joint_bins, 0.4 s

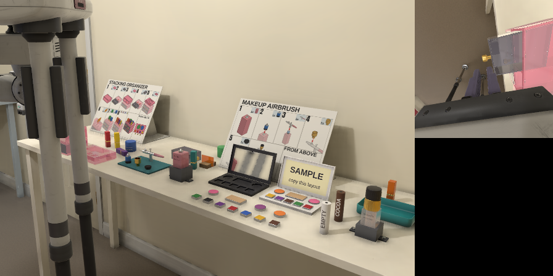R joints -79 89 92 119 91 89 95, 640 146 921, -1 0 -100, 71 -70 0, 15. Torso joints 678. Base. Camera -1147 -452 1364, 96 -8 -27, -8 -100 1

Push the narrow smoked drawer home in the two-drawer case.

140 126 132 121 131 125 122 34 128 128 128 128
